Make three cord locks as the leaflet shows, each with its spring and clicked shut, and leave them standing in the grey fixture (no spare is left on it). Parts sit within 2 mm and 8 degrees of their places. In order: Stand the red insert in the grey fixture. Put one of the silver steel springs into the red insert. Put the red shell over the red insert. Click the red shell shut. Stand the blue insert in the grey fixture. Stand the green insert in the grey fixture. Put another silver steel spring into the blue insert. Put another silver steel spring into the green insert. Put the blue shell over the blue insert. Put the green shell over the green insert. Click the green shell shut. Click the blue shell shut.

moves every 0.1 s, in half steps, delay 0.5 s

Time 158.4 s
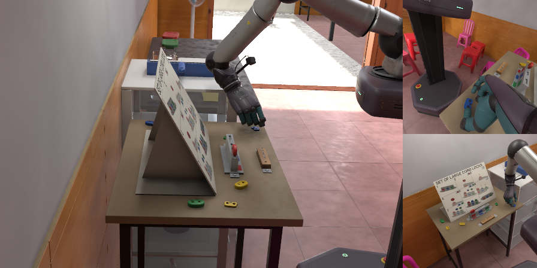C522 R552646638536592517543500410023t517521606i517573607m506544574r490540566l478540559e564535616

R500526500
R501520501
R501514501
hold
hold
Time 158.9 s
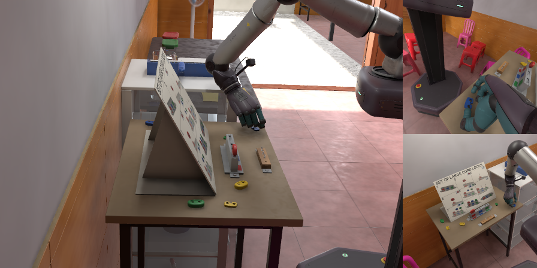C522 R552648638536592517543500410023t517521606i517573607m506544574r490540566l478540559e563536616

Rt500505501i500496501
hold
Ri500495500
Rt500503500i501495500
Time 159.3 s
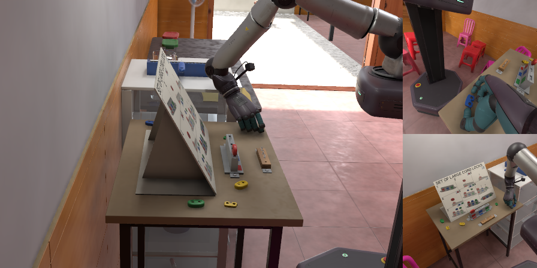C522 R552651638536592517543500410023t517521606i517573607m506544574r490540566l478540559e563539617

Ri501495500
Ri501495500
Rt499499500i500499500
Rt499502499i500497499m500500499r500500498l501500499
Rt500506498i501495497m500500497r500500497l501500497
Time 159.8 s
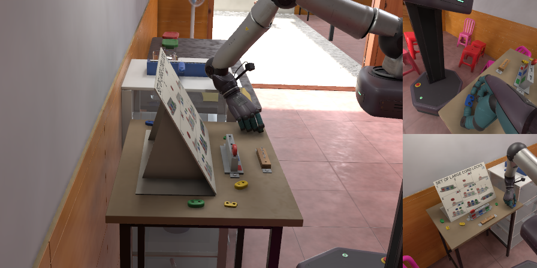C522 R552651638535592517543500410017t518524606i517569608m506544574r490540566l478540559e563539617

Rt500507498i501494497r500500497
Rt500507498i501492497m500500497r500500497l501500497
Rt500507498m500500497r500500497
Rm500500497r500500497l500500498
Rm500500497r500500497l500500498
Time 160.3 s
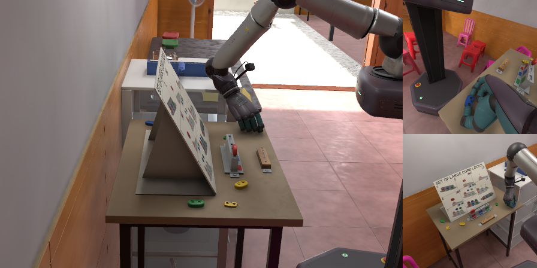C522 R552651638535592517543500410015t518525606i518565608m506544574r490540565l479540559e563539617

hold
Rm500500497r500501497l500501498
hold
Rm501500497l500501498
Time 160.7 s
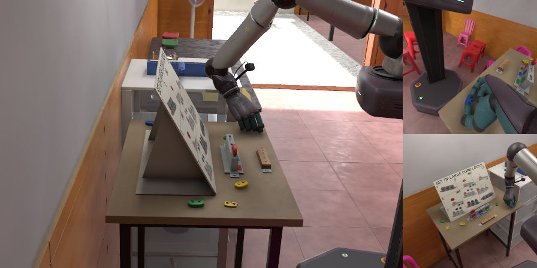C522 R552651638535592517543500410014t518526606i518566608m506544569r490540561l479540555e563539617

R503498500
R503492500t499507497m500501498r499501499l500501499
R503486500
R503480500t499504498i501493497r500501499
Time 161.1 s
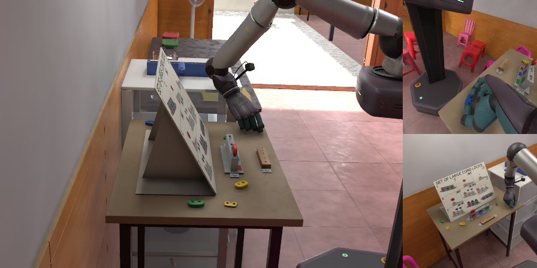C522 R552651638535592517543500410014t518526606i518566608m506544565r490541558l479541553e563539617

R501476501t500502499i501495498r500502500
R501476501m500500501r500501500l500500501
R501480501r500500501
Rm500500502
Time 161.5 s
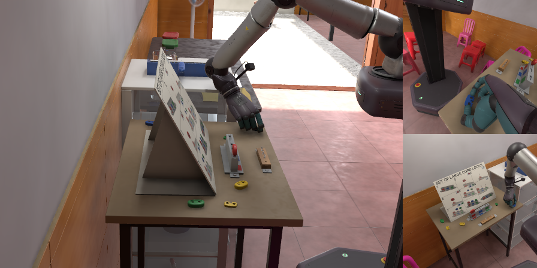C522 R552650638536592517543500410014t518527607i517566608m506545563r490542556l478542551e563538616

hold
hold
hold
R501488493497500508500
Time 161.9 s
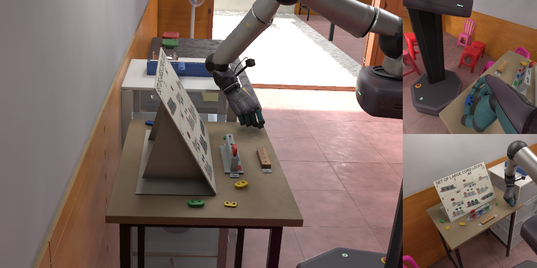C522 R552647638535592517543500410014t518526607i518566608m506545564r490543557l478542552e564535616

R499478482494502514500
R496468467492504525500
R493466456489508534500
R490466448487510541500
R487466442487510544500
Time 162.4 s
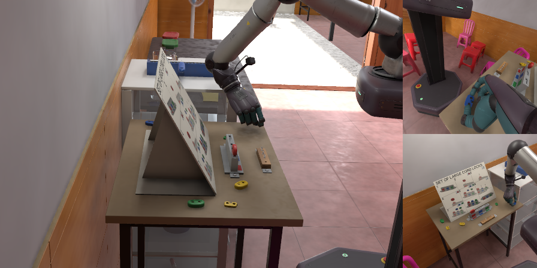C522 R552646638535592517543500410014t518526607i518566608m506545565r490542557l478542552e564535616

R484468436487510544500
R484468431487510544500
R483470427489510545500
R481472422489510548500
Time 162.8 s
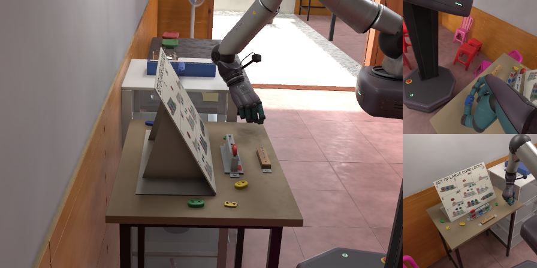C522 R550641631520597511540502408014t518526607i518566608m506545565r490542557l478542552e569524615

R479474419489512548500
R477476415490512547500t499503498r500500501l501499501
R474480412490512547500i501494498m500500499r499500500l501500500
R473484408490512547500t499504498r500501499
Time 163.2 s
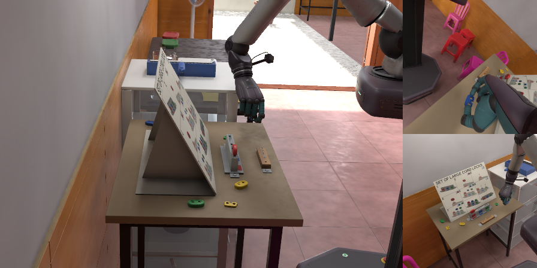C522 R546637620495600503534505406014t518526607i518566608m506545565r490542557l478542552e577512614

R473488411490512547500t500505497i501492497l500501499
R472492412490510547500t500506497m500500499l500500499
R473498417489510545500t500507497i501491496r500500499
R473504422487510547500m500500499
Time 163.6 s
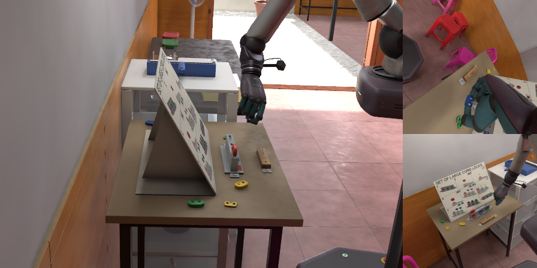C522 R541633606469595499526507404014t518527607i518566608m506545565r490542558l478541553e585504614

R474510429487510547500
R476514436489510548500
R479516448490508544500
R483518458492508540500
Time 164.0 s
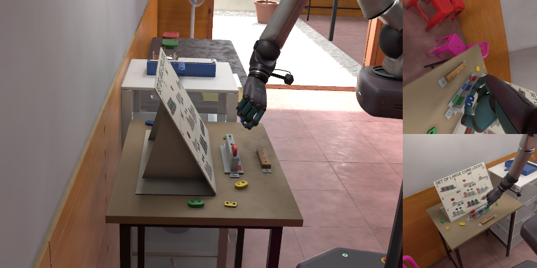C522 R535631591446584497518508402014t517527607i517566608m506545563r490543557l478542551e587502616

R487516473493506530500
R493516482494504523500t500506497i501492496
R496512490497502514500t500505497i501493497
R497510494499502510500t500502498i501495498
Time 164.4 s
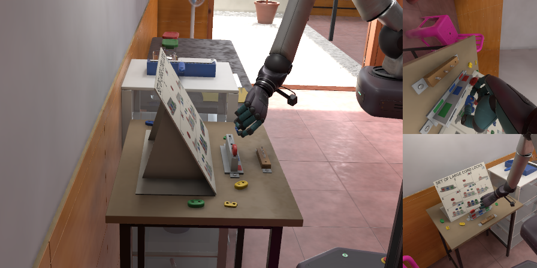C522 R530632580427568495511505401014t517527607i517566608m506545563r490543556l478542551e581508614

Rm500500501
Rr500500501l500500501
R503500500m500500502
hold
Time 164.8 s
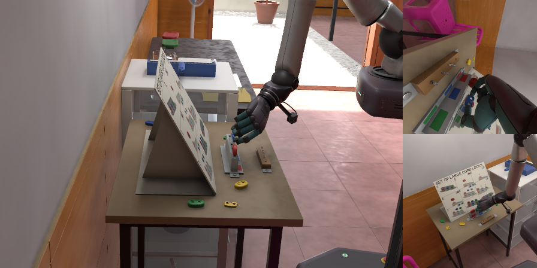C522 R528635576418557495508503400014t518527607i517566608m506545563r490543556l478542551e576514611

hold
hold
R501502501
R501504501500498497500
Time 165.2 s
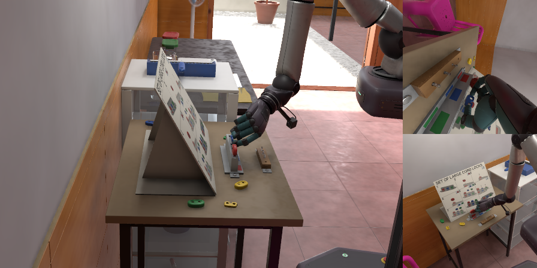C522 R528635575416555496507503400014t518526607i517566608m506545564r490543557l478542552e574516610

R500506503500498500500
R500506503500500503500
R501504501499500510500
R501504501499500516500
R503504500497498520500
R501504501499500521500
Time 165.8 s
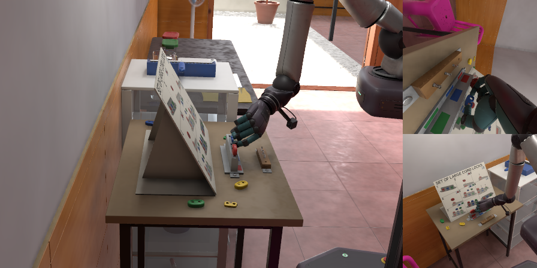C522 R528636575417555495507503400014t518526607i517566608m506545565r490543557l478542552e574516611

R504504501499500518500
R504502501499500516500
R506504503500500511500l501499501
R506504503500500508500t500503499l501499500
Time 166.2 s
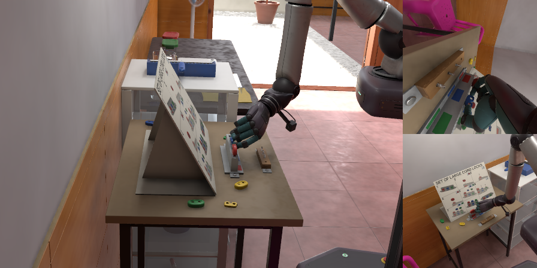C522 R527637575414551495508503400014t518526607i517566608m506545565r490543557l478542552e572520610

R504504501500500506500t500504498i501493497m500500499l501500499
Rt500503498i501494497r499500499l500501499
Rt500502499i501495498
Rt500503499i501494498
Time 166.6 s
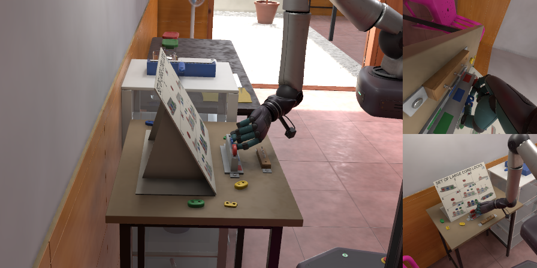C522 R527637575409542494508503400014t518527607i517566608m506545565r490543557l478542552e569524610

Rt500504498i501494497
Rt500505498i501493497m500500499
Rt500502499i501496499
Rt501500500i501500500m500500501
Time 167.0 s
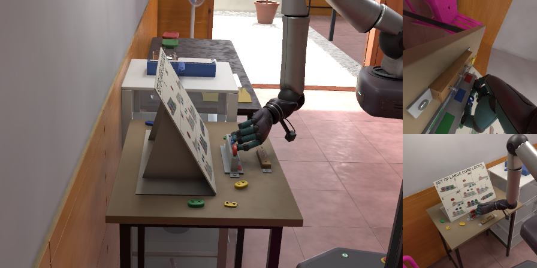C522 R528638575408539494507503400014t518527607i517566608m506545564r490543557l478542551e568526610

Rt500498500i500502500m500500501
Rt499497501i499503500
R503500503t499497500
hold
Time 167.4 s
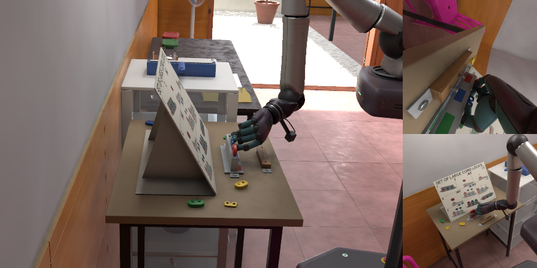C522 R528638575408539494507503400014t518527607i517566608m506545563r489543557l478542551e568526610

Ri500501500
Rt500501500
R503498503
R506498503
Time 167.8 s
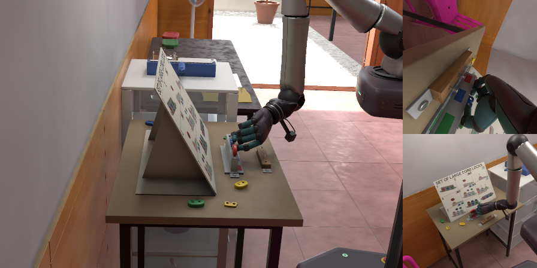C522 R528638575408539494507503400017t517524607i517568608m506545564r489543557l478542551e568526610

R508496503
R511492503
R511486503
R511480503i500501500m500500501r500499501l500499501
R510478501m500499505r500498504
R507482501i500500499m500500506r500499504l501497503
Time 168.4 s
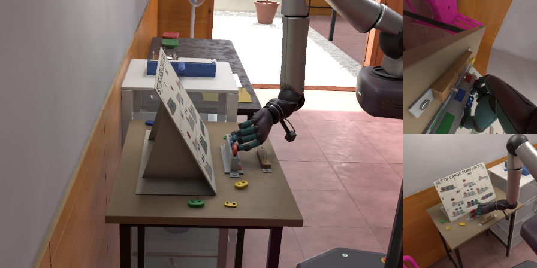C522 R528638576408539494507503400018t517524607i517569608m506545564r489543557l478542551e568526610

R506486500m500500506l501498506
Rm500499505r501498503
Rr501498504
Rl501500502
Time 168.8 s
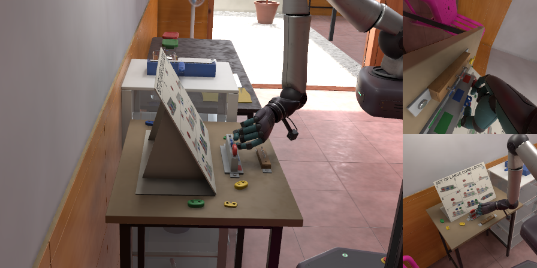C522 R530636576408539494507503400018t517525607i517569608m506545565r490542557l478541552e570523610

Rm500500501
Rr500501501l500500501
R501498501t501505500i501495501r499501502
R499494501
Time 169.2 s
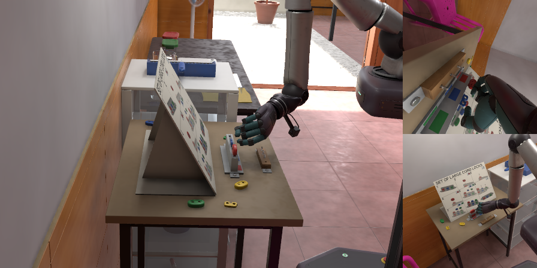C522 R530634576408539494507503400017t517525607i517569607m506544573r490540562l478539558e571522610

R493490501497502500500i500495500
R487488501i500496500
R483490500496504499500t500501500
R479494499497504500500t499502500
R480498497496504501500t499500499i500498499
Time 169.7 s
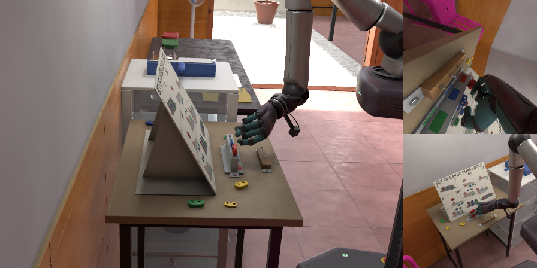C522 R530634576408539494507503400013t517527607i518567608m506543574r490540566l479539559e571522610

R486504500t500502498i501496498m500500499r500500499l500500499
R494508500497502500500t500502500i500499500m500501500r501500500l501500500
R499510501t500502499i500498499m500501500r500500499
R501510501t500501501i499501501m500500501r500500501
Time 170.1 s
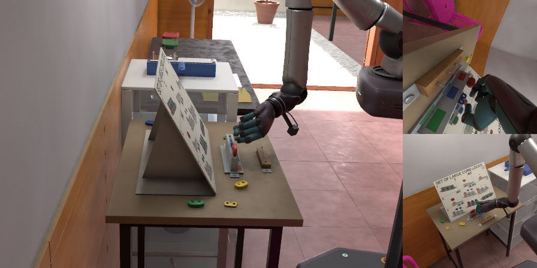C522 R528632576408539495506501400008t518530607i518562608m506543574r490540566l478539560e571521610

R501508501i500501500
R501506501
R504504501i500501500
hold
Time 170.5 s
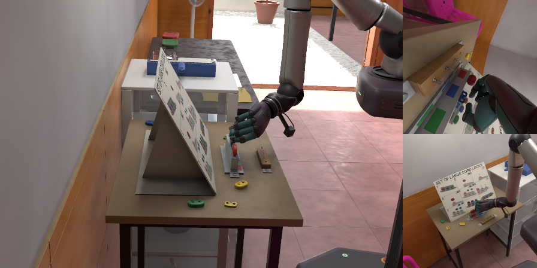C522 R525633575408539496504500400005t517532606i518560608m506544574r490540566l479539559e570522610

R507502501
R507502501t501499500
hold
hold
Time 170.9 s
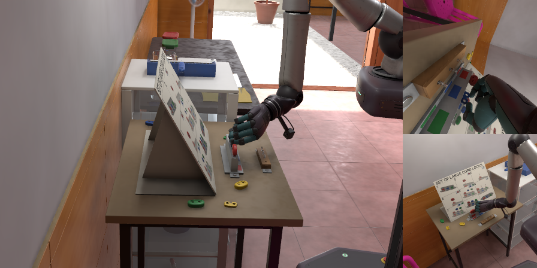C522 R525634575408539496504500400004t517533606i518561608m506543574r490540567l479539560e570523610

R503498503
R501494501t502500501
R501490501
R501488501
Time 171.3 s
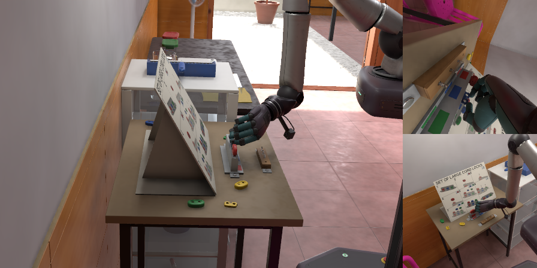C522 R526635575408539496504500400005t517533606i518561608m506543574r490540567l479539560e570523610

R504484501
R507484501t499500499
R510486501
R510488501
